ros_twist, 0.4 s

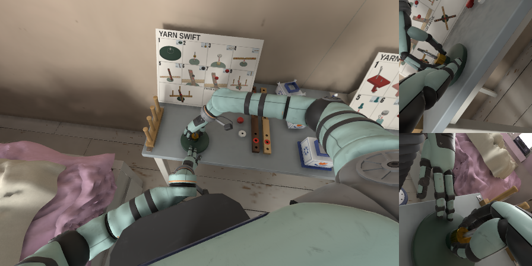R 431 -139 40, 0 -2 -100, 3 100 -2, 20, tips 14 25 104, 19 58 104, 3 57 105. L 323 -70 1, 10 11 -99, -86 51 -3, 25, tips 46 -87 63, 22 -121 81, 4 -129 86. Base. Camera 110 -18 671, 46 -19 -87, -33 -94 4

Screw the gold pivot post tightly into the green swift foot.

right_twist: {linear: {x: -0.005, y: 0.008, z: -0.001}, angular: {x: -0.02, y: 0.00, z: -2.00}}
right_gripper: {position: 0.005}
right_thumb: {thumb_x: 0.000, thumb_y: 0.000, thumb_z: 0.000}
right_index: {index_x: 0.000, index_y: 0.000, index_z: 0.000}
right_middle: {middle_x: 0.000, middle_y: 0.000, middle_z: 0.000}
left_twist: {linear: {x: 0.000, y: 0.000, z: 0.000}, angular: {x: 0.00, y: 0.00, z: 0.00}}
left_gripper: {position: 0.010}
left_thumb: {thumb_x: 0.000, thumb_y: 0.000, thumb_z: 0.000}
left_index: {index_x: 0.000, index_y: 0.000, index_z: 0.000}
left_middle: {middle_x: 0.000, middle_y: 0.000, middle_z: 0.000}
cmd_vel: {linear: {x: 0.000, y: 0.000}, angular: {z: 0.000}}
